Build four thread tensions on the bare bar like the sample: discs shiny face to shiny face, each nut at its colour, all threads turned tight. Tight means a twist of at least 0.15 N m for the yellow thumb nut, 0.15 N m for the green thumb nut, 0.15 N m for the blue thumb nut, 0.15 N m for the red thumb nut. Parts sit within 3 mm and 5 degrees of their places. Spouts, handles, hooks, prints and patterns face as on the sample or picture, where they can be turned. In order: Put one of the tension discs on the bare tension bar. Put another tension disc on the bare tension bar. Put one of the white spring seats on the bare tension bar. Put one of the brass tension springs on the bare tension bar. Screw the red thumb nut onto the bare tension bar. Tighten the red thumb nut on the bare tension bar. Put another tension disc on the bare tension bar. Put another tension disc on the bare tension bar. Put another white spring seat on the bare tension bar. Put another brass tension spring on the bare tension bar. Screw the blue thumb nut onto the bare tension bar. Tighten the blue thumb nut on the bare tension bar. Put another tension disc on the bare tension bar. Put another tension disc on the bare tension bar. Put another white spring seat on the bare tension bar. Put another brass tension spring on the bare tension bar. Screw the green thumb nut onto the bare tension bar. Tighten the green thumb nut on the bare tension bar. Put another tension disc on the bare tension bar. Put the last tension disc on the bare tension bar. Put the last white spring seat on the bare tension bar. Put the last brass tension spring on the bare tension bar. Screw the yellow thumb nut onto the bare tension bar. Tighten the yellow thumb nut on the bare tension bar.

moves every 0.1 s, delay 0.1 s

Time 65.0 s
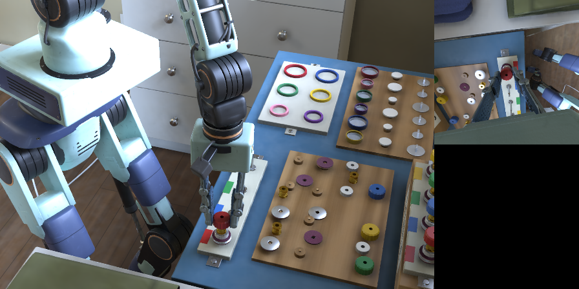C539 R498705451500600500404500528031e471565497

R500502499500552500500
R500502499500552500500
R499502500500552500500
R499502500500552500500e512505510
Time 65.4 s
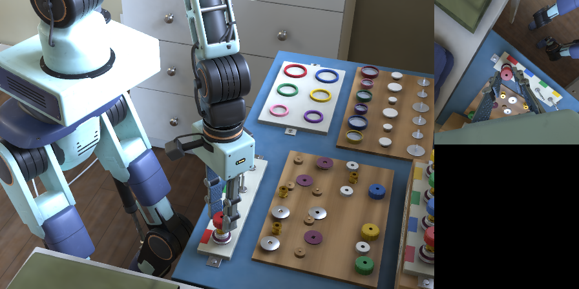C539 R498705451500600500454500589031e477567502

R499502500500552500500
R499502500500544500500
R499502500500524501500
hold
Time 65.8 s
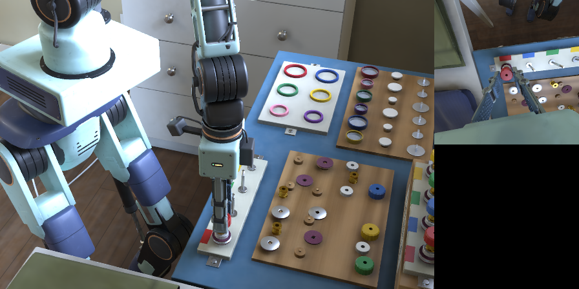C539 R498705451501600500527500596031e482569506

hold
R499502500500497500510
R499502500500492500509
R499502500500480500500
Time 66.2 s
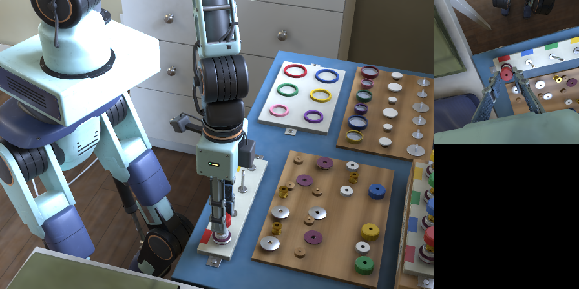C539 R498705451500600500531500595031e483569507

R500501501500468500500
R500500501500457500500
R500500500500449500500
R500500499500447500500
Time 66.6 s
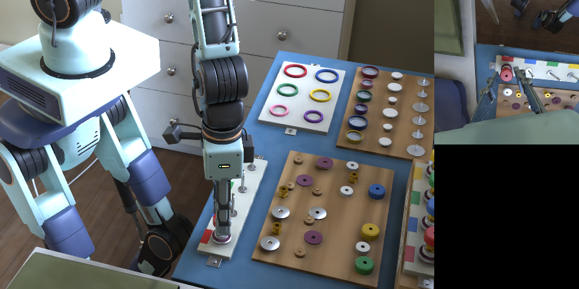C539 R497706451500600500486500599040e479568503

R500499499499447500500
R501499500499447500500
R500500501500447500500
R500500500500448500500
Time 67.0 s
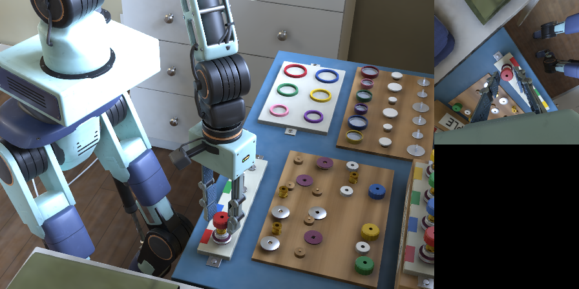C539 R498706451500600499418500558040e473566498

R500500499500448500500
R500500500500446501500
R500500500500447500500
R500500500500447500500
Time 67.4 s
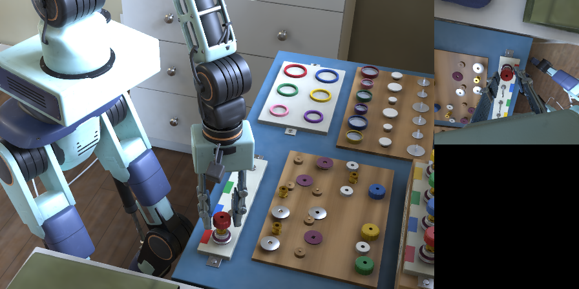C539 R497706451500600500402500480040e467565493

R500500500500447500500
R500500500500447500500
R500500500500446500500
R500500500500447500500
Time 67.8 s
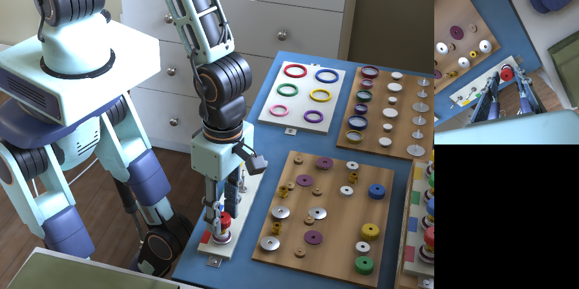C539 R498706451500600500447500415040e462565488

R500500500499447500500
R500500500499447500500
R500500500500447500500
R500500499500447501500
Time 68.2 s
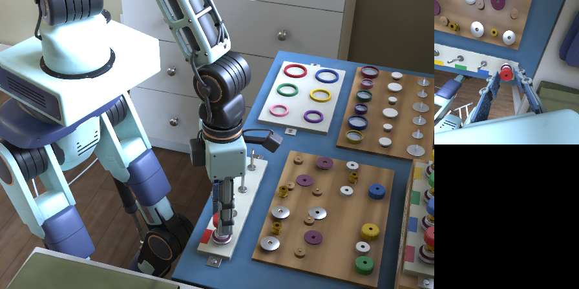C539 R498706451500600500526500403040e456566484

R500500499500448500500
R500500500500448500500
R500500500499447500500
R500500500499447500500
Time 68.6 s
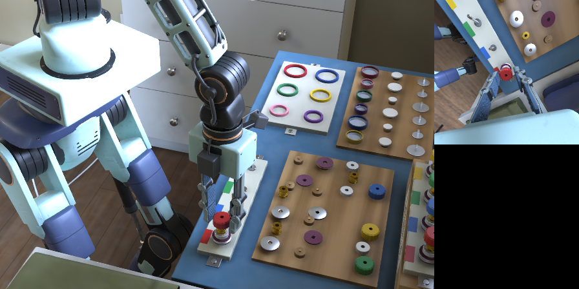C539 R498706451500600500588500452040e450567478

R500500500500447500500
R500500500500447500500
R500500500500447500500
R500500500500446500500
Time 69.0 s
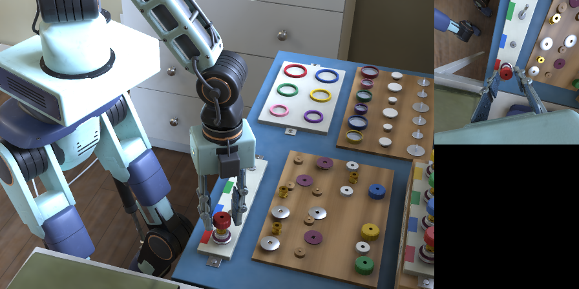C539 R498706451500600500595500531040e443570472

R500500499499448500500
R500500500499458500500
R500500501500468500481e486511487
R500500500500484500500
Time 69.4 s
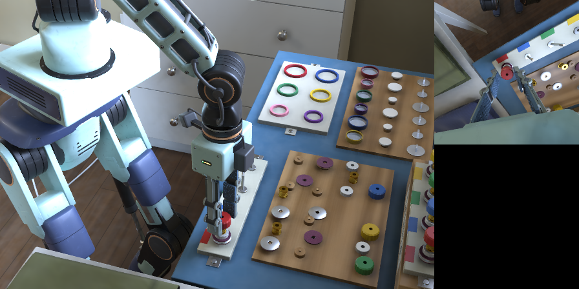C539 R498706451500600500548500588040e437574467

R500501499500500500500
R499500498500515500500
R499500498500528500500
R500500499500541500500
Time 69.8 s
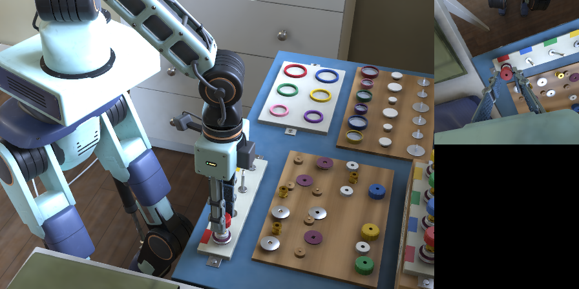C539 R498706451500600500543500590031e435575465

R500500499500550500500
R500501499500552500500
R500501499501553500500
R500501500501553500500
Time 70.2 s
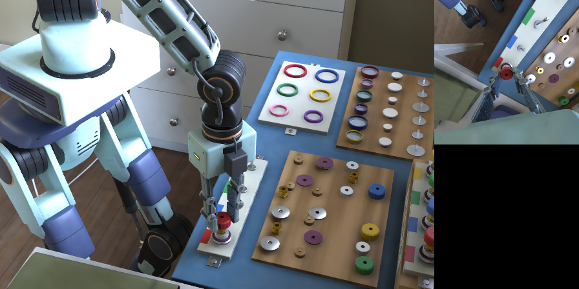C539 R498706451500600500591500542030e441571471

R500501500500552500500
R500501500500552500500
R501501500500552499500
R501501500500552499500
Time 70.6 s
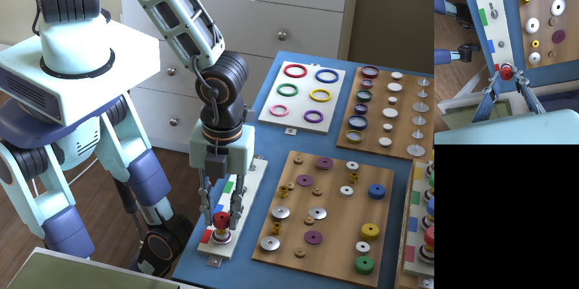C539 R497706451500600500593500464030e448568476

R501501500500552500500
R501501500500552500500
R502501500500552500500
R502501500500552500500
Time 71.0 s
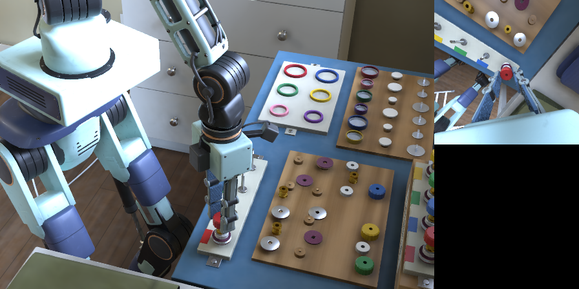C539 R497706451500600500538500408030e454566482

R502501499500552500500
R502501499500552499500
R502501499500552499500
R502502499500552500500
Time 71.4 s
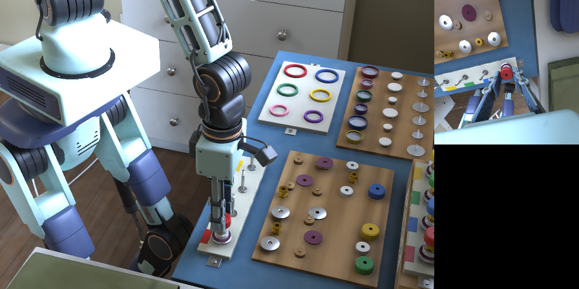C539 R497706451500600500460500408030e460565487

R502502499500552500500
R501502499500551499500
R501502498500552499500
R501502498500553499500
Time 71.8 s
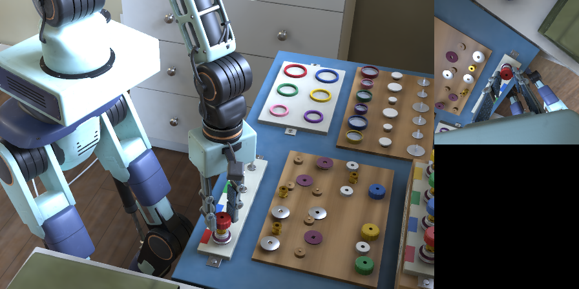C539 R497706451500600500407500464030e466565492

R501502498500553500500
R500502498500552500500e510503508
R500502499500552500500
R500502499500552500500
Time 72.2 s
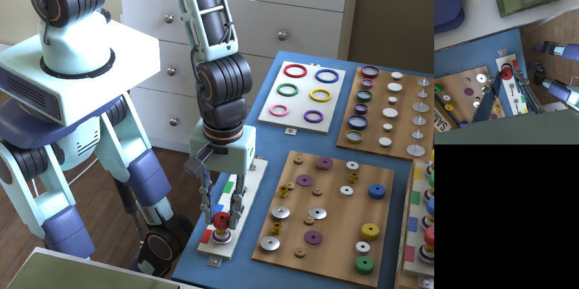C539 R498706451500600500409500542030e471566496

R499502499500553500500
R499502499500553500500
R499502499500552500500
R499502500500552501500
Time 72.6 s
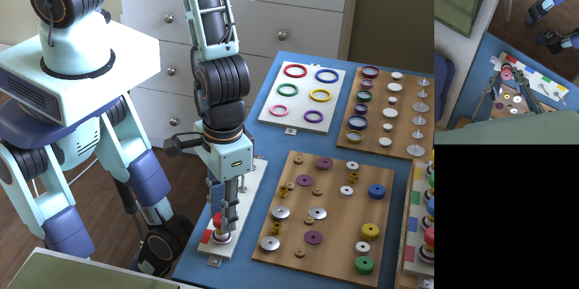C539 R498706451501600501466500594030e476567501

R499503500500548501500
R499502500500531501500
hold
hold
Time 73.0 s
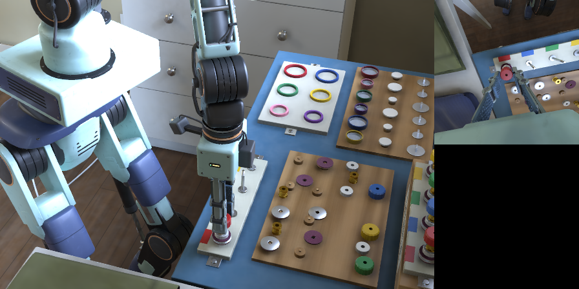C539 R498706451501600500531500595030e481569506

hold
R500500500500500500500
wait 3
R499501500500496500510
R499502501500491500509
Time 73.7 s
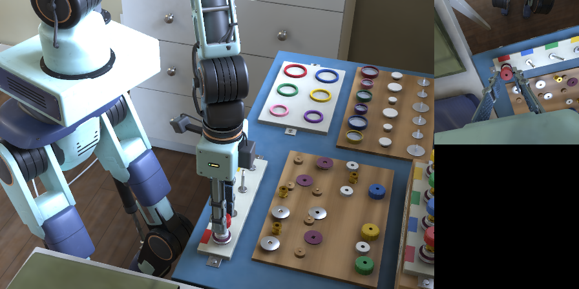C539 R498706451501600500533500594030e482569506

R499502501500481501500
R500501500500469501500
R500500499500457500500
R500500499500450500500
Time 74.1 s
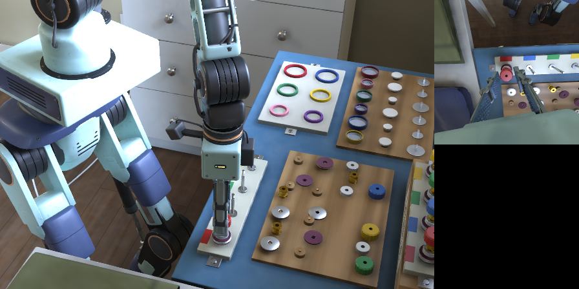C539 R498706451500600500504500600040e480568504

R500500500500448500500
R500500500500448500500
R500500500500448500500
R500500500500448500500
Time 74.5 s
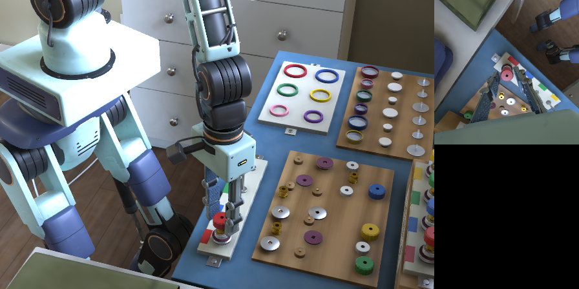C539 R498706451500600500433500574040e474567499

R500499500500447500500
R500499500500447500500
R500500500500447500500
R500500500500447500500
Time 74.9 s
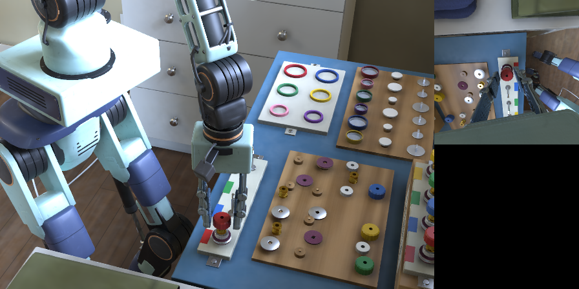C539 R498706451500600500400500502040e468565494

R500500500500447500500
R500500500500448500500
R500500500500448500500
R500500500500448500500
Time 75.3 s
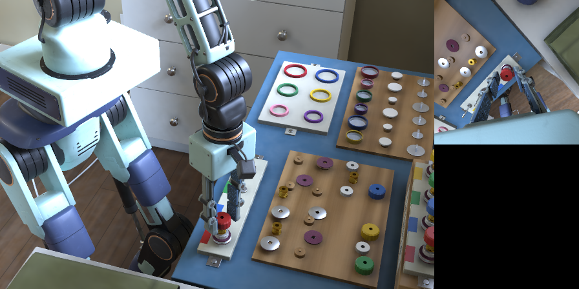C539 R498706451500600500429500429040e462565489

R500500500500448500500
R500500500500448500500
R500500500500447500500
R500500499499449500500
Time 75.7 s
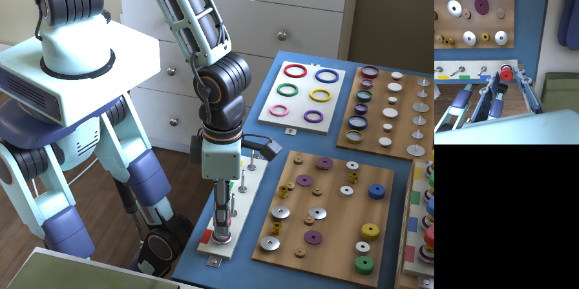C539 R498706451500600500502500400040e457566484

R500500499499458500500
R500500500500468500481
R500500500500484500500
R500500500500499500500
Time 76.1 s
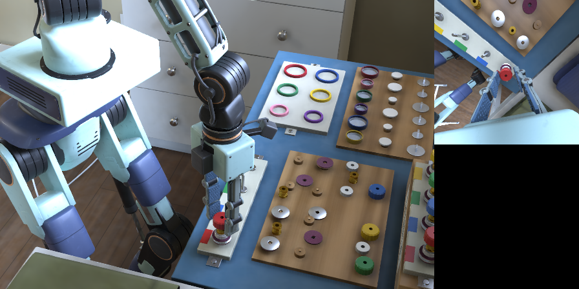C539 R498706451500600500562500422038e452567480

R501500499500515500500
R501500499500529500500
R501500500500541500500
R501500500500550500500
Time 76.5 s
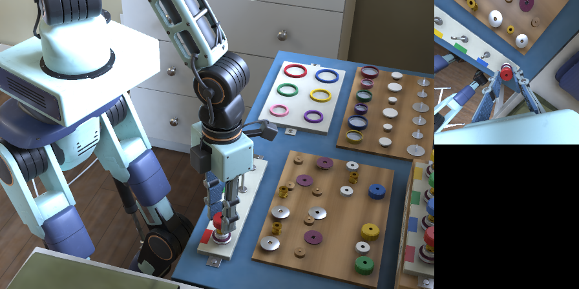C539 R497706451500600500547500412030e453567481

R501501499500553500500
R501501499500553500500
R501501499500553500500
R501501499500553499500
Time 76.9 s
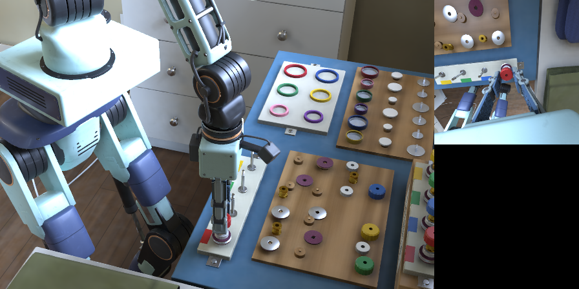C539 R497706451500600500472500404030e459565486

R501501499500554499500
R501501499501554500500
R501501499501553500500
R501501499500550499500
